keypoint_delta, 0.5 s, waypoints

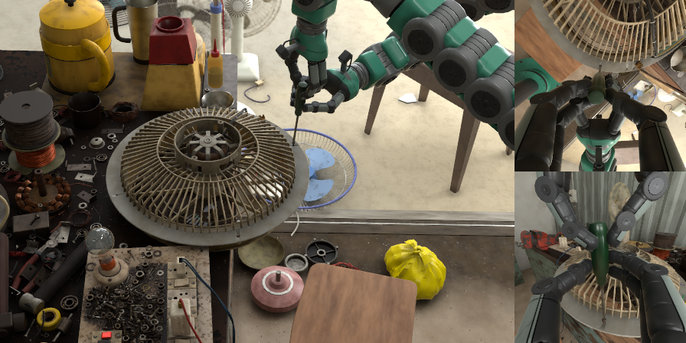R 123 977 1292, -77 -1 -64, -63 -7 77, 18, tips 0 -17 146, 12 17 147, -12 18 147. L 120 936 1291, -5 100 2, -60 -5 80, 11, tips 0 13 144, 12 -18 146, -12 -11 145. Camera 1163, 2 67 74, 100 -3 0

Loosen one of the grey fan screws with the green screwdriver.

R500500501490499511510501487t500517493i500486495m500488496 L500501500497499505503500496t500503501i500497501m500497500
